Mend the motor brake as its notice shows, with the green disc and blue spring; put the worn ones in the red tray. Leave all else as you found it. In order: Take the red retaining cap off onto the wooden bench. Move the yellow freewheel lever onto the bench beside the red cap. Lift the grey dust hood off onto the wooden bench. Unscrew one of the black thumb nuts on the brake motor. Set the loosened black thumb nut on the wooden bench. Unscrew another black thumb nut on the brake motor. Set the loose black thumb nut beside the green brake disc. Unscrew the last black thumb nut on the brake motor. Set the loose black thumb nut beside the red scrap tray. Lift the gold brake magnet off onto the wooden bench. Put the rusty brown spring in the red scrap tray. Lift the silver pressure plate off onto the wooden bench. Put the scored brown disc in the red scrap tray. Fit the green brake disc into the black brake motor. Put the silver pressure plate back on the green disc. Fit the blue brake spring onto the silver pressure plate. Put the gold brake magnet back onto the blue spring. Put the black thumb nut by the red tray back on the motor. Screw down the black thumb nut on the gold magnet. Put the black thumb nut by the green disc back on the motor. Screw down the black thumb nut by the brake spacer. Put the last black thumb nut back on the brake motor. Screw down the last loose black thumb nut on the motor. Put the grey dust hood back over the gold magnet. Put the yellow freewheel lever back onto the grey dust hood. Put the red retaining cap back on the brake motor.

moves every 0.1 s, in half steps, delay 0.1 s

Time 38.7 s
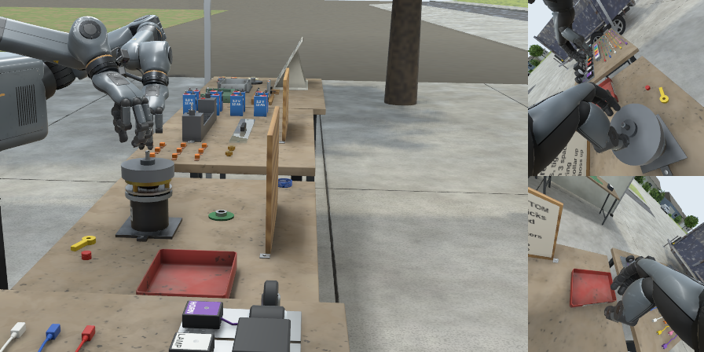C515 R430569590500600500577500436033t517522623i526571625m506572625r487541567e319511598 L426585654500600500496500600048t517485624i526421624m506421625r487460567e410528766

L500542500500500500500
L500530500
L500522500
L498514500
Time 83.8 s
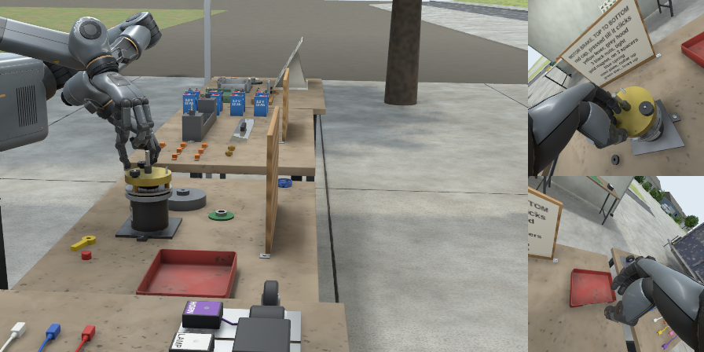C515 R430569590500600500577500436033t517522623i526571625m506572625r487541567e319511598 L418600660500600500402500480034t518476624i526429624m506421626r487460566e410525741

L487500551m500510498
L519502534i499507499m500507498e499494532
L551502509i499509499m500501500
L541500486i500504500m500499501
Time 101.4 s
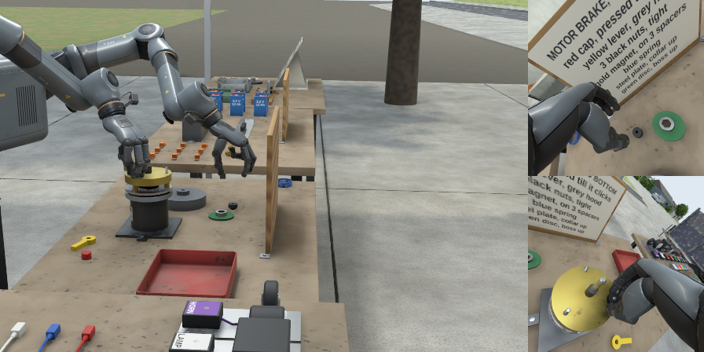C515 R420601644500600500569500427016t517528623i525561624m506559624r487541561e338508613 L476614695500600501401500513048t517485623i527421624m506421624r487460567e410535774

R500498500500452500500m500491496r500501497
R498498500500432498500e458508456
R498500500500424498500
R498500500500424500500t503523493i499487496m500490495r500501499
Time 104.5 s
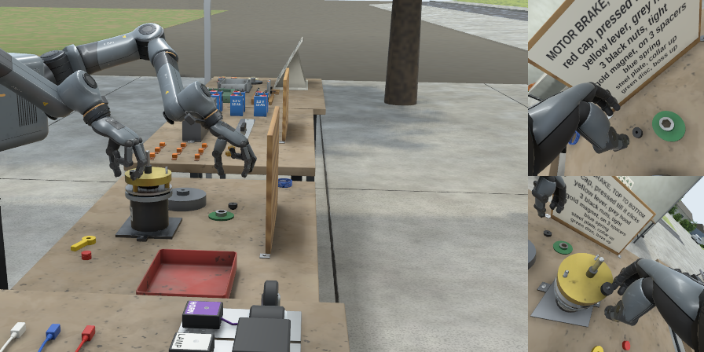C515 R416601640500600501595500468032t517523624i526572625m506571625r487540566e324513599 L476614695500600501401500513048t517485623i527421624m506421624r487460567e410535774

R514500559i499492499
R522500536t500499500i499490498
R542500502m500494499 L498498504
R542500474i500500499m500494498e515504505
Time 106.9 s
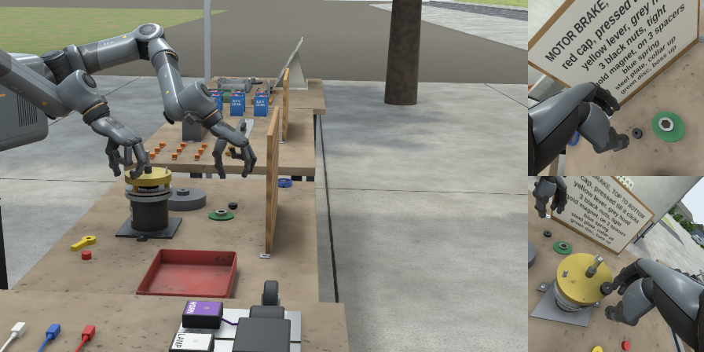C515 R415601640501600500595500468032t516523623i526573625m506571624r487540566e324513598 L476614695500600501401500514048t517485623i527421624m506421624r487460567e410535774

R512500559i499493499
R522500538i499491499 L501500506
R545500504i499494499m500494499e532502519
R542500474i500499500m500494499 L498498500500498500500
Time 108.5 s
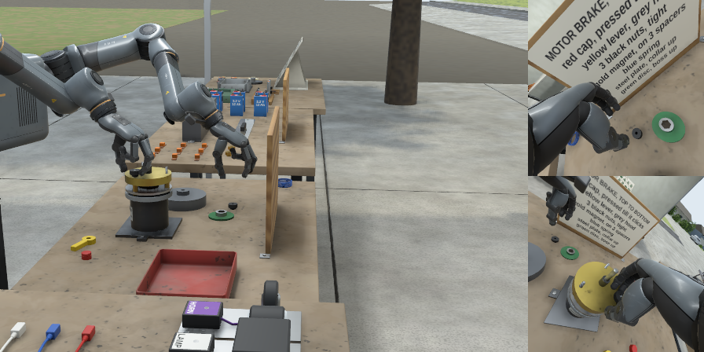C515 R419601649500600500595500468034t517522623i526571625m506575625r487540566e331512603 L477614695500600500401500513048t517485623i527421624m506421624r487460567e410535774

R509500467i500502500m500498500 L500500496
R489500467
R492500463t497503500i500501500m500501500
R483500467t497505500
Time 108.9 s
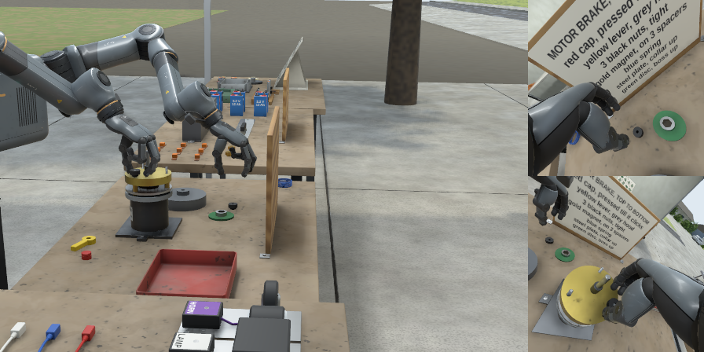C515 R422600644500600501595500469035t519518624i526571624m506570624r487540566e331513602 L476614696500600500401500513048t517485623i527421624m506421624r487460567e410535775

R452502486t497507499
R449502513t499503499
R483498534t501500500e509490511
R511498549e535486527
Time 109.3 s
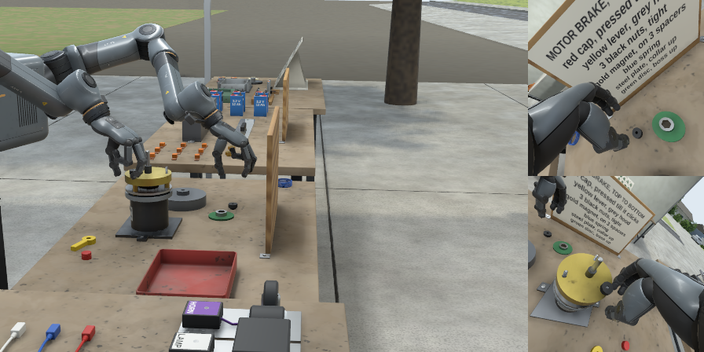C515 R415601640501600500595500468032t516524623i526573625m506571624r487540566e324514598 L476614695500600500401500513048t517485623i527421624m506421624r487460567e410535774

R514500561i499493499e539490530
R511500535i499490499 L501502506
R513500493m500494499
R511500469i500499500m500492499
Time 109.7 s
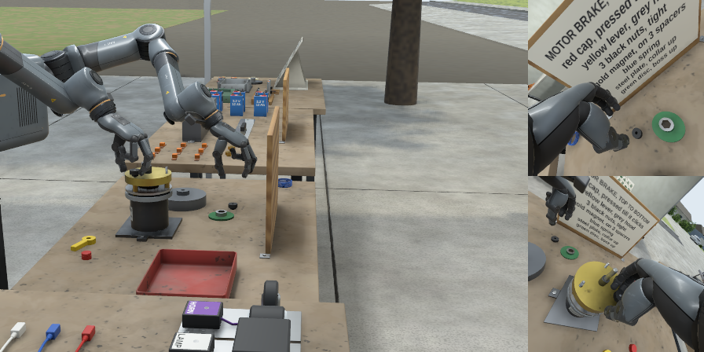C515 R418600648500600500595500468035t517522624i526571624m506577625r487540566e330512603 L477615695500600500401500513048t517485623i527421624m506421624r487460567e410535774

R506500475i500502500m500494499 L498498496
Rm500499500
R502500500
hold
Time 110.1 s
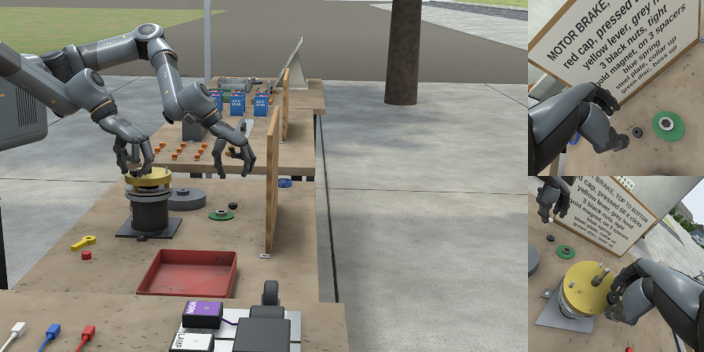C515 R419601644500600501595500468031t517522624i526570624m506569624r487540566e329513601 L476614695500600500401500513048t517485623i527421624m506421624r487460567e410535775

R506498499m500501500
R516500496
R519500488
R514500475
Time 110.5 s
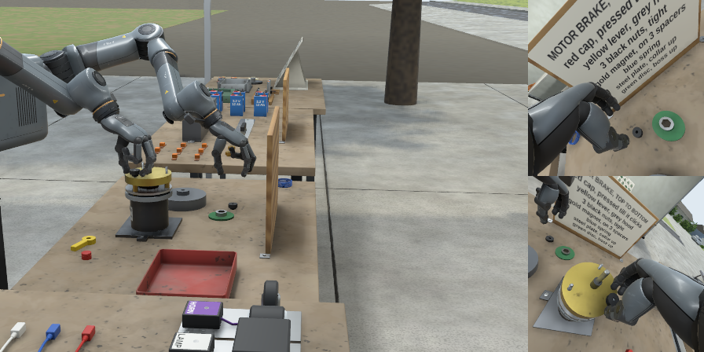C515 R421600644500600500595500468032t517522624i526571624m506571624r487540566e330513602 L476614695500600500401500513048t517485623i527421624m506421624r487460567e410535775

R488500475
R451500489t499507499e460494482
R449500511
R485498532t500501500
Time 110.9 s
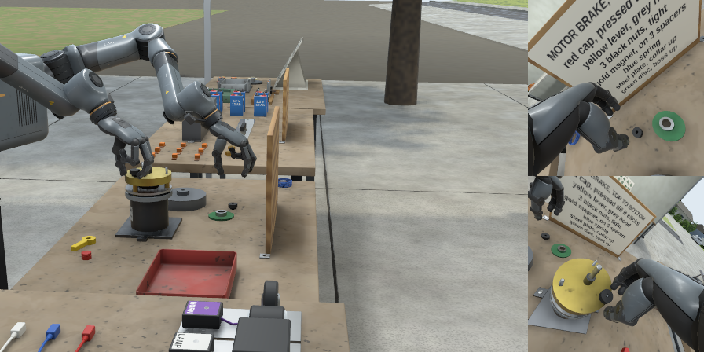C515 R417601640500600501595500468033t517522624i526571624m506571624r487540566e326513599 L476614695500600500401500513048t517485623i527421624m506421624r487460567e410535775

R511500547
R514500559i499492499
R511500533i499491499 L500500504
R513502489i500497500e504500502
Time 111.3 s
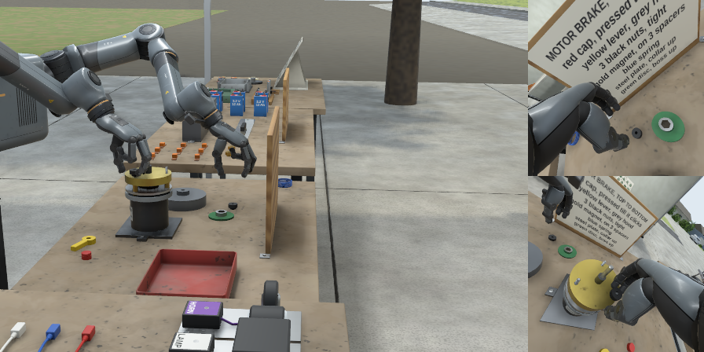C515 R417600647501600500595500468035t517523624i526573624m506577625r487540566e329512602 L476614695500600500401500513048t517485623i527421624m506421624r487460567e410535774

R510502463i500501500m500493499
R506502475500504500500
R503502494500504500500m500499500
Rm500501500
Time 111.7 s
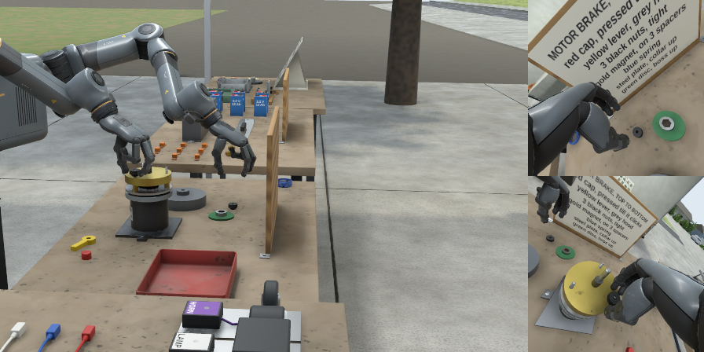C515 R419601644500600500594500467031t517523624i526571624m506570624r487540566e330513602 L476614695500600500401500513048t517485623i527421624m506421624r487460567e410535775

hold
Rt500503500i500499500m500497500
Rt500505500i500497500m500496500
Rt500505500m500496500
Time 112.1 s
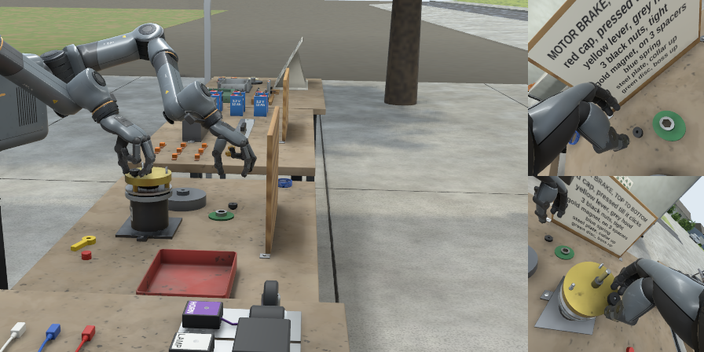C515 R420601644500600500594500467031t517523624i526571624m506570624r487540566e330513602 L476614696500600500401500513048t517485623i527421624m506421624r487460567e410535775

Rt500505500i500497500m500495500
Rt500504500i500497500m500495500
Rt500499499i500497500m500495500
Rt500498499i500497500m500495500
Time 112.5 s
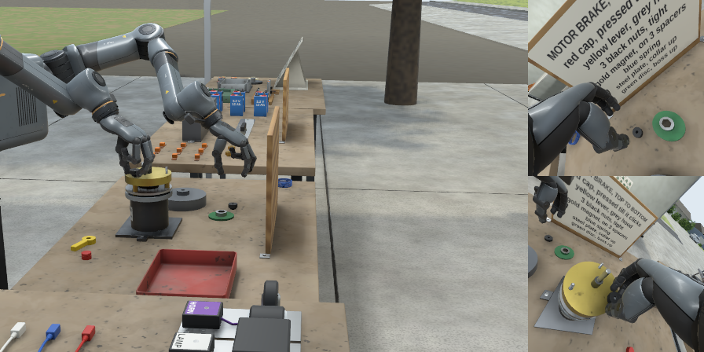C515 R420601644500600500594500467021t517528624i525567624m506564624r487540566e330513602 L476614695500600500401500513048t517485623i527421624m506421624r487460567e410535775

R500500500i500497501m500501500
Ri500497500
Ri500496500
Ri499494500
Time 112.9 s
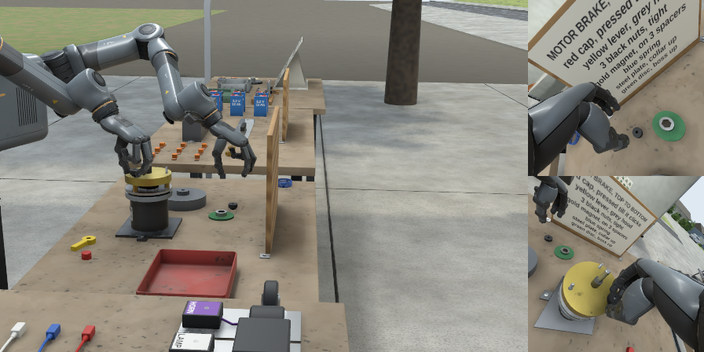C515 R420601644500600500594500467021t517525623i525564625m506563625r487540566e330513602 L476614695500600500401500513048t517485623i527421624m506421624r487460567e410535775

Rt500503500i500498499m500498499
Rt500508498i500496498m500495498r500501498
Rt501510498i500496498m500494498r500500497
R498500500500498500500t501508499m500496499
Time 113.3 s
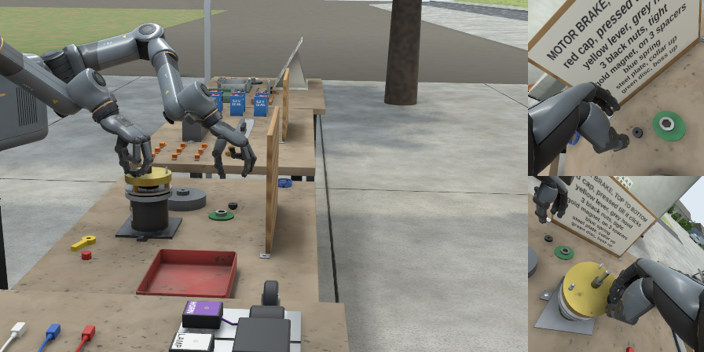C515 R420601644500600500594500467019t517527623i525562624m506562624r487540566e330513602 L476614695500600500401500513048t517485623i527421624m506421624r487460567e410535775

R498498500500488500500t501509499i500494499m500496499r500500497
R500498500500474500500t501511498i499493498m500495498r500500497
R500498498500466500500t501512497m500494498
R500496498500464500500t501514496i499491497m500492497r500500497
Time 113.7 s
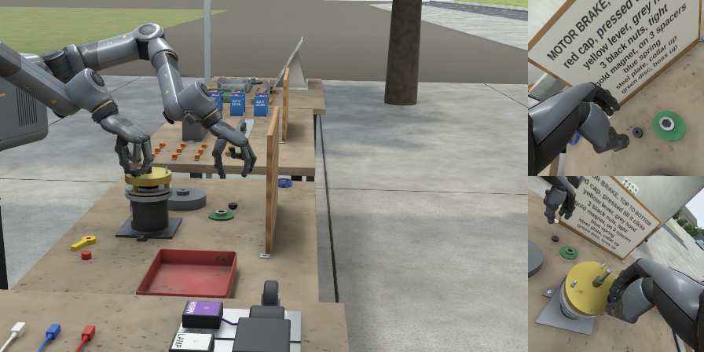C515 R420600645500600500597500476017t517528623i525562625m506562624r487540562e328513600 L476614695500600500401500513048t517485623i527421624m506421624r487460567e410535775

R500496498500464500500e483498494
R500496500500468500500t502516495i499490497m500492497r500501497
R500494500500480500500t502518495i499489497m500491497
R498494498t502516495i499490497m500492497r500501498
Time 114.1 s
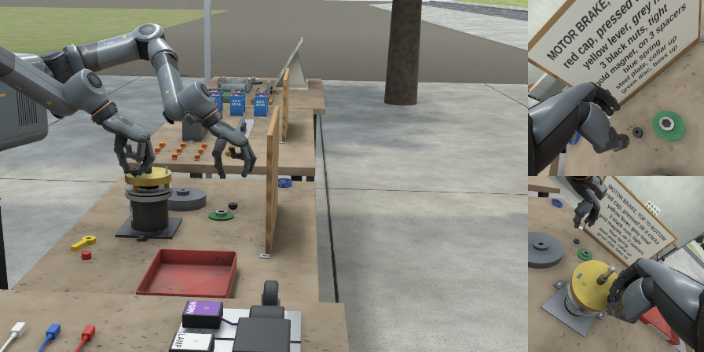C515 R420600644500600500600500503016t517529623i525562624m506561624r487541559e325514599 L476614695500600500401500513048t517485623i527421624m506421624r487460567e410535775

Rt501513496i499492497m500493497
Rt501514496i499491497r500501499
Rt502517495i499490497m500491496r500501499
Rt501514496i499492497m500493497r500501499
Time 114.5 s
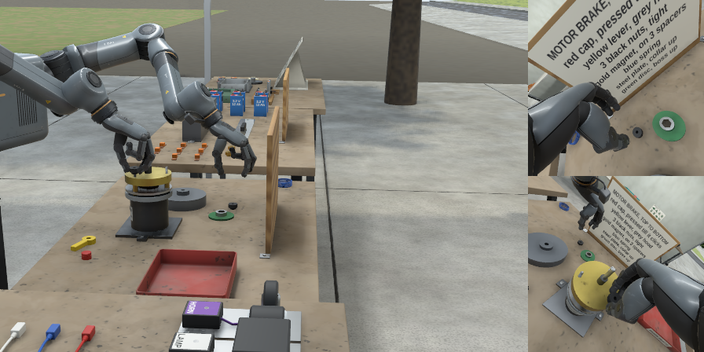C515 R420599644500600500600500506016t517528623i525562625m506561624r487542557e324513598 L476614695500600500401500513048t517485623i527421624m506421624r487460567e410535775

R500498500t501516496i499491497m500492497
R500490500t502517495i499490497m500491496
R500476500t502515496i499491498m500492497
R500452502t501513496i499492498m500493497
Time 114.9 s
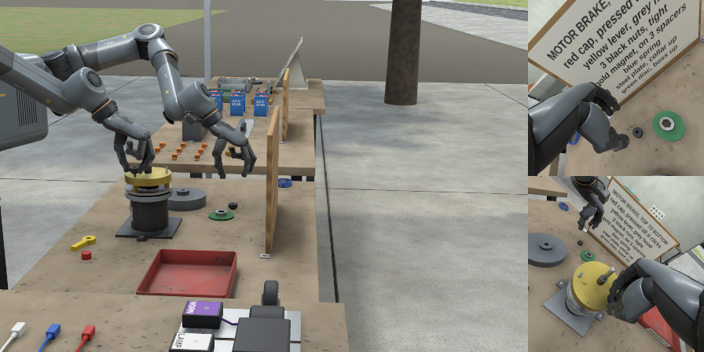C515 R420598644500600500600500506016t517528623i525562624m506561624r486543556e324513599 L476614695500600500401500513048t517485623i527421624m506421624r487460567e410535775

R502436500
R513454491e489480511
R528488477500502500500e509494509
R545526464e530514503
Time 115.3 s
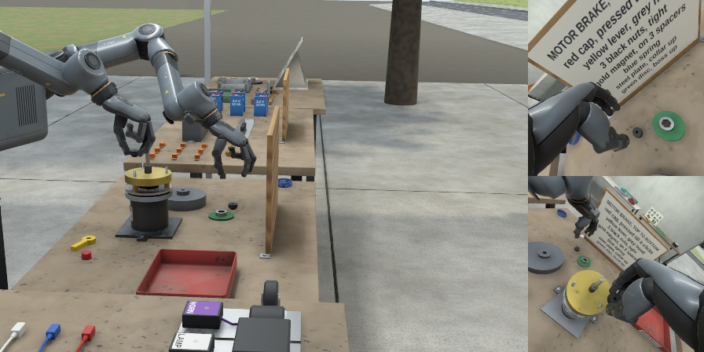C515 R421588643500600500600500506016t517528623i525561625m506561624r486543556e321509600 L476614695500600500401500513048t517485623i527421624m506421624r487460567e410535774

R556554454500502500500e546528502
R558566450t502514496e550534501
R558566452500502498500t502516496i499491497m500492497e553540503
R558566454500504498500t502518495i499490497m500491496
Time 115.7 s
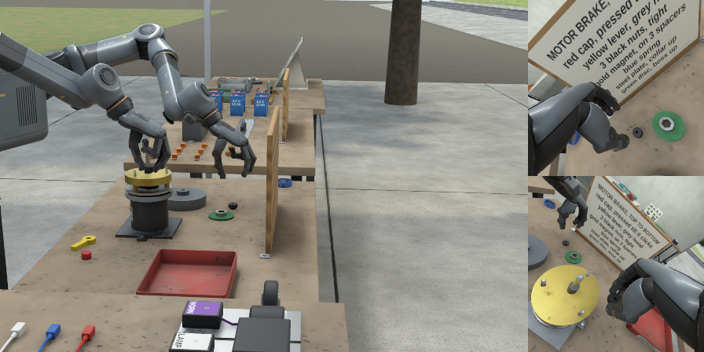C515 R432597634499600500600501505016t517528623i525561625m506561624r486543556e330514601 L476614695500600500401500513048t517485623i527421624m506421624r487460567e410535775

R558566452t503519495
R558566452
R558566452498502498500
R560566452498504498500e554558519
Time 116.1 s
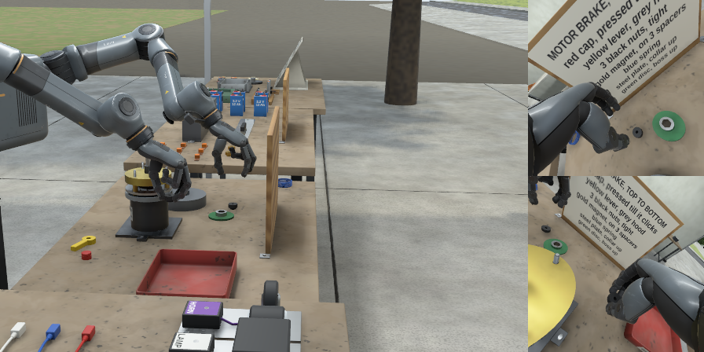C515 R445612624500600501600500503016t517529623i525561625m506560624r486543556e341524602 L476614695500600500401500513048t517485623i527421624m506421624r487460567e410535775

R558564452
R547562461
R533558471500502498500
R521544484
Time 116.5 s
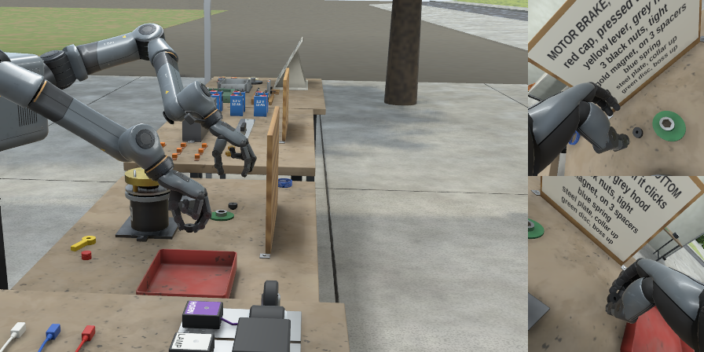C515 R457627615500600500600500501016t517529623i525561625m506560624r486543556e352538606 L476614695500600500401500513048t517485623i527421624m506421624r487460567e410535775

R507528493
R502512500t501516496i499491497m500492497
Rt501513496i499492497m500494497
hold
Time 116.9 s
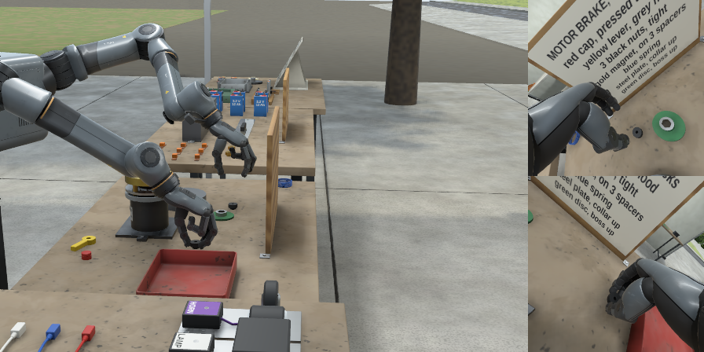C515 R459634612500600500600500501016t517529623i525561625m506560624r486543556e354545607 L476614695500600500401500513048t517485623i527421624m506421624r487460567e410535775

hold
R500506500i499493498
R500512500
R500516500
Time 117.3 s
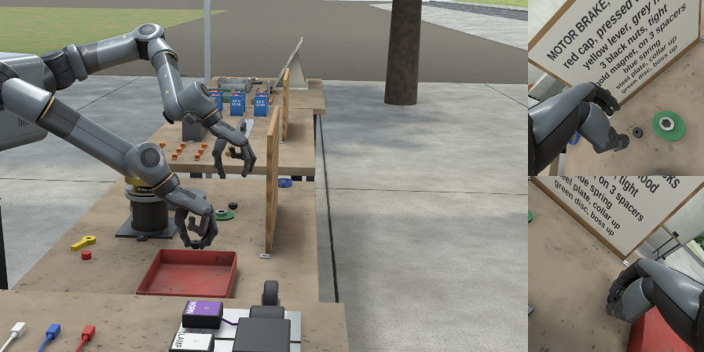C515 R459634612500600500600500501016t517528623i525561625m506560624r486543556e354545607 L476614695500600500401500513048t517485623i527421624m506421624r487460567e410535775

R500518500e507506507
R500514500
R500508500
R498506500
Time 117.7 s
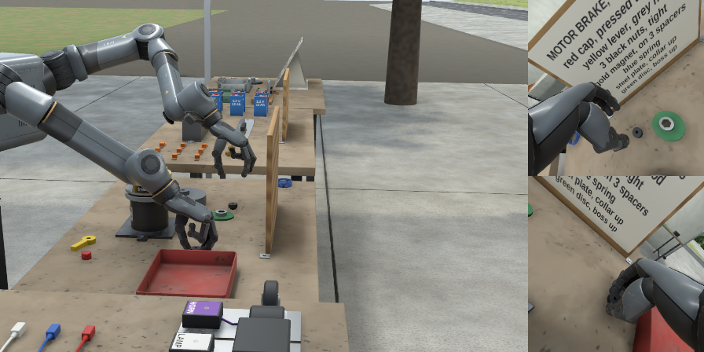C515 R459638612500600500600500501016t517528623i525562625m506561624r486543556e355547608 L476614695500600500401500513048t517485623i527421624m506421624r487460567e410535775

hold
Rt501515496i499492497m500493497
Rt501517495i499491497m500492497
Rt501514497i499493498m500493498
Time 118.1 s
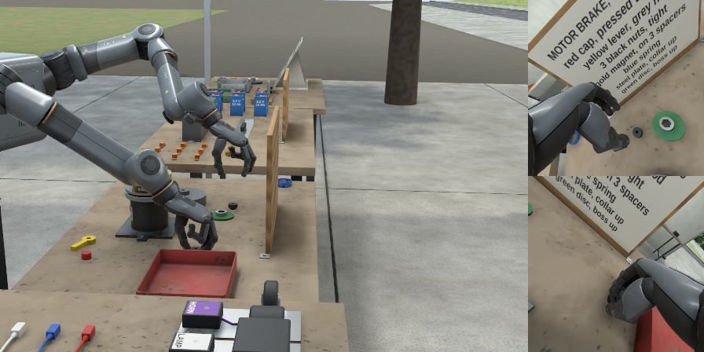C515 R459638613501600500600499501016t517528623i525561625m506561624r486543556e355547608 L476614695500600500401500513048t517485623i527421624m506421624r487460567e410535775

R500502498t501505499i500498499m500498499
R500500498t500499500i500501500m500501500
Rt500499500i500502500
R500498500t500498500i500502500m500502500
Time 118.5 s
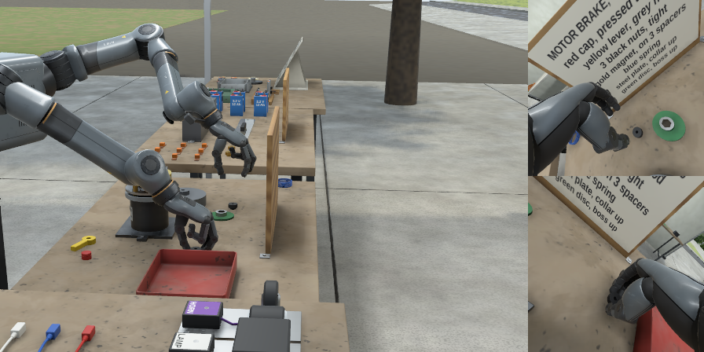C515 R459638612500600500600500501019t517527623i525563625m506562624r486543556e355547608 L476614695500600500401500513048t517485623i527421624m506421624r487460567e410535775

Rt500498500i500502500m500502500
R500496500t500494500i501507500m500508500r500499502
R500494500t500493500i501509500m500509500r500499505
R500494500t500496500r500498507
